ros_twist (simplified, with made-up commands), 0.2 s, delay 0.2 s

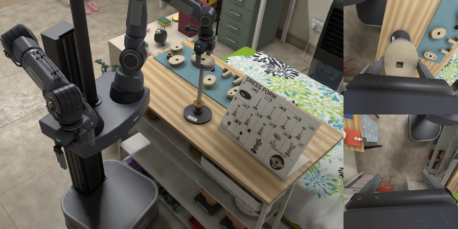R 323 -399 433, 0 0 -100, 0 100 0, 110. L 316 392 335, 0 0 -100, -1 100 0, 80. Base. Camera 980 -887 1320, -40 62 -68, 83 56 3

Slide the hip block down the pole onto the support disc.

right_twist: {linear: {x: 0.000, y: 0.000, z: 0.000}, angular: {x: 0.00, y: 0.00, z: 0.00}}
right_gripper: {position: 0.110}
left_twist: {linear: {x: 0.000, y: 0.001, z: -0.108}, angular: {x: 0.00, y: 0.00, z: 0.00}}
left_gripper: {position: 0.078}
cmd_vel: {linear: {x: 0.000, y: 0.000}, angular: {z: 0.00}}
